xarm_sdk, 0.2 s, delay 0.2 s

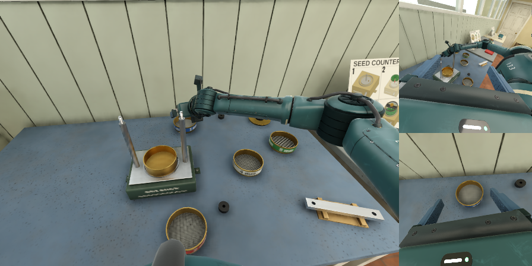R 678 -45 116, 76 21 -62, 24 -97 -3, 110. L 239 271 426, 50 -85 -16, -86 -50 -3, 110. Base. Head -8 40. Camera 114 -12 486, 76 -11 -64, -14 -99 0
right.set_servo_cartesian([677.6, -44.7, 116.1, -177.2, -51.7, 11.9])
right.set_gripper_position(847)
left.set_servo_cartesian([239.0, 270.8, 426.4, -168.0, -80.5, -71.7])
left.set_gripper_position(850)
base.move(0.0, 0.0, 0.0)
head.move(-7.9, 40.1)

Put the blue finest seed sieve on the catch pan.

right.set_servo_cartesian([694.5, -47.2, 65.2, -179.5, -54.0, 14.2])
base.move(0.1, -0.1, 0.0)
